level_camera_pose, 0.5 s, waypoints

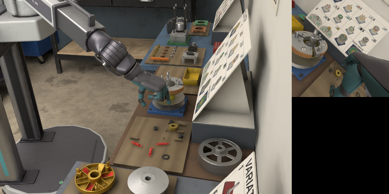R 15 557 930, 9 100 3, 99 -9 -7, 45, tips 15 4 121, 15 91 122, 6 36 87, -9 31 79, -18 32 70. Base. Camera 660, -2 50 87, 100 4 0
R504639483509600503599491493045t500500500i500500500m500500500r500500500l500500500 B500500500

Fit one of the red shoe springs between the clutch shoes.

R507651454505600500600495503030t500511487i500490487r500500499l500500501
